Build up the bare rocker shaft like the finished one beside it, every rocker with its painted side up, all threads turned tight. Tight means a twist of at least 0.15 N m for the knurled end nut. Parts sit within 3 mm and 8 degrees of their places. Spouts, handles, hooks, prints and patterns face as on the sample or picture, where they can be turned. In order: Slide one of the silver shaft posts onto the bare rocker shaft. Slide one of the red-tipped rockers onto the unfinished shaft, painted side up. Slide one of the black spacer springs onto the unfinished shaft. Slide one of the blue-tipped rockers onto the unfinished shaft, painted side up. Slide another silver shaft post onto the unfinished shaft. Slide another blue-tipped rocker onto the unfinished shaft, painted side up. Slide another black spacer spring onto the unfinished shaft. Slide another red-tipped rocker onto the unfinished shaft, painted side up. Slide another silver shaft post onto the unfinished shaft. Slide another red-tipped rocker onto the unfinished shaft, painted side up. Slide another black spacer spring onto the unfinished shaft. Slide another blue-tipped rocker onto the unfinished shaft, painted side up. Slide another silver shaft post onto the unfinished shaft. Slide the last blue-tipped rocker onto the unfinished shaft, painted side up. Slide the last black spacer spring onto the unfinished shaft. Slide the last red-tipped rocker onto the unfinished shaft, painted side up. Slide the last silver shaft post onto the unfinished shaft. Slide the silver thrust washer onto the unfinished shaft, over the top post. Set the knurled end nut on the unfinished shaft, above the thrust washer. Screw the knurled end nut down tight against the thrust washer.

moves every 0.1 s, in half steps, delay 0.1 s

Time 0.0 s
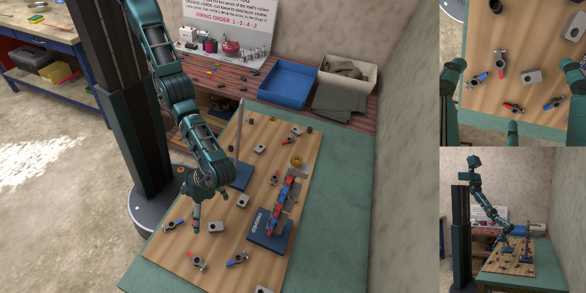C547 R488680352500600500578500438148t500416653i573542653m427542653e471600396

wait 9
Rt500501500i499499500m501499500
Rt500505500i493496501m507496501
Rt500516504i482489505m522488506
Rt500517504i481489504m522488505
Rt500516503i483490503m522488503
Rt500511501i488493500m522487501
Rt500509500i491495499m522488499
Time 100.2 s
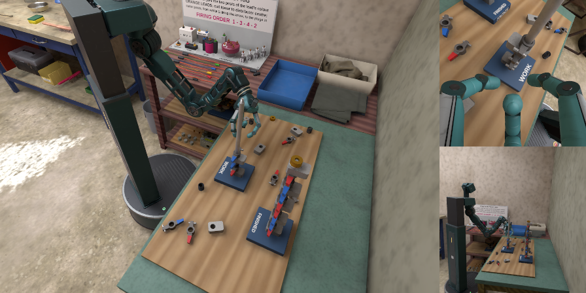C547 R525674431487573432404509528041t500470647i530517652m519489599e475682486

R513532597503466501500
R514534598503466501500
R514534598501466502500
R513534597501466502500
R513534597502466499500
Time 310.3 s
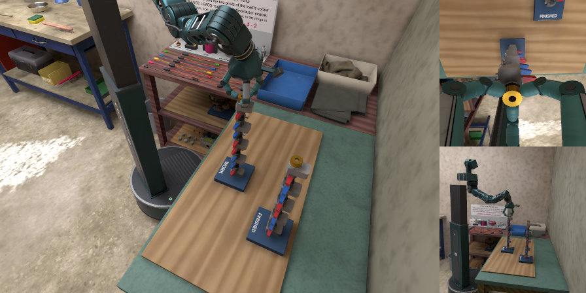C547 R518613403500600500412500453023t500480636i517510636m483510636e472573449

R501498502500608500500
R501498502500610500500t500510494i487492491m513492491
R501498502500612500500t500511493i486492489m514492489
R501498502500608500500m515491489
R500498500500574500500t500510493m514492489
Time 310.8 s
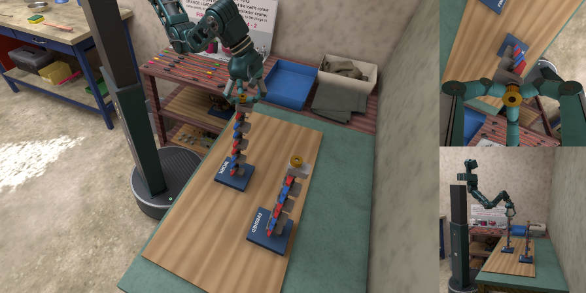C547 R518613403500600501413500549022t500481635i516509635m483510635e472590457

R502498499500530500500i487492490m514492490
R502498499498506501500t500509494i488493491m512493491
hold
Rm513492491
Rt500508495i489494492m511493492
R500498500500498500500t500503498i495497497m505497497
R500498500500494500500t500499500i500500501m500500501
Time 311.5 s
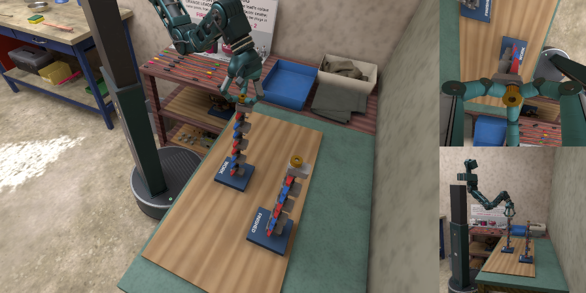C547 R518613403500600500427500568022t500481635i516509635m483510635e474592460

R500498500500476500500i501501500m499501500
R500498500500454500500t500498500i502501500m498501500
R500500500501426502500t500498499m498501499
R500502500503402501500i501501499
R500500500502392499500t500499500
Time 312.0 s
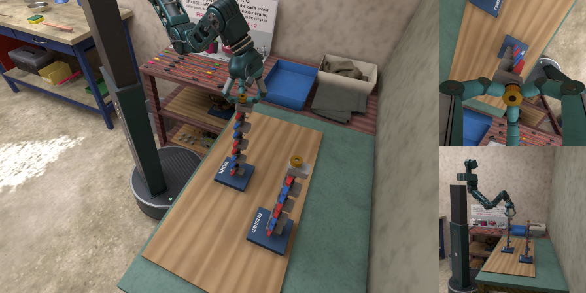C547 R518613403500600500408500540026t500478636i518511636m481511636e473590458

R500500500501390497500
R500498500499398498500i501501501m499500501
R500498500499406498500
R500500500500424500500t500499501
R500500500500458500500
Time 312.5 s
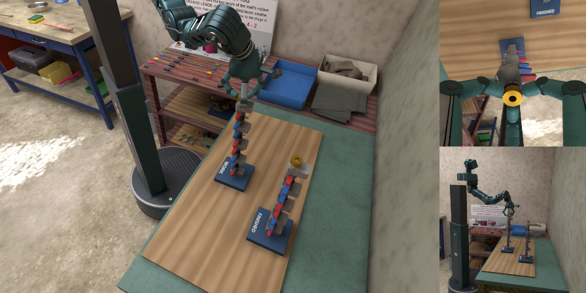C547 R518613403500600500415500448029t500477636i520511636m480511636e473573449

R500500500500486500500
Rm499500500
R498500501
hold
hold
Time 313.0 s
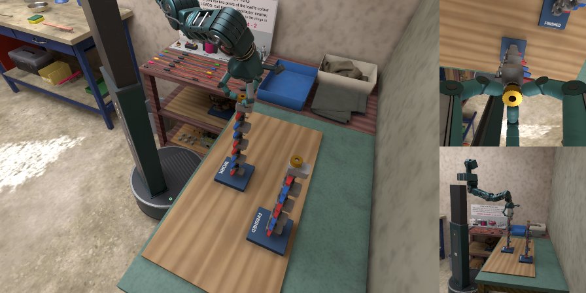C547 R518613403500600500426500432030t500476637i520511636m480512636e474566448

R500500500500502500500t500504500i497498500m503498500
R500500500500508500500t500505500i496498500m504498500
R500500500500528500500t500505500m504498500
R500500500500552500500t500501499i498499499m502499499
R498500501500578500500t500506495i491495493m509495493
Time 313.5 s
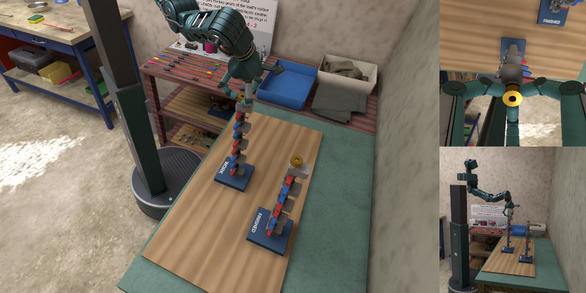C547 R518613403500600500420500440024t500480637i517510636m482511637e473570449

R498500501500598500500t500512491i484491487m516491487
R500500500500610500500t500513491i483490487m517490487
R500498500500612500500i484491488m516491488
R500498500500612500500m515491489
R500498500500604500500t500511492i485491489
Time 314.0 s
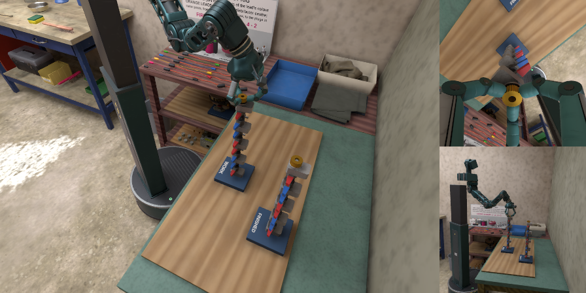C547 R518613403500600500403500524022t500480636i516509635m483510635e472588456

R499498498499564498500t500511493i486492490m514492490
R499498498500522500500t500510493m513492490
R499498498500504500500i487492491m513492491
Ri488493491m512493491
Rt500508495i489493493m511494493
